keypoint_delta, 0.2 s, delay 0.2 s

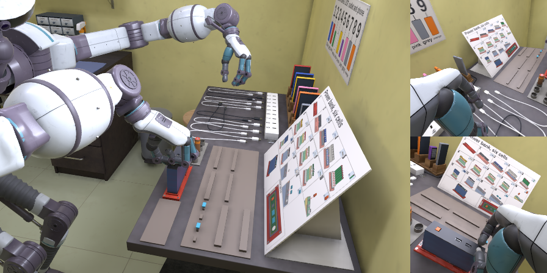R -63 482 675, 3 100 6, 98 -2 -19, 4, tips 24 41 133, 27 75 136, 9 54 92. L 116 408 1155, -21 95 -22, -73 0 68, 30, tips 21 -32 153, 30 -83 155, 6 -83 154. Base. Camera 578, 2 50 87, 100 -4 0

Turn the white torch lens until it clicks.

R498491503500501493509499491t500500500i500500500m500500500 L500500500504500497497500504t500499500i500500500m500500501 B500500500
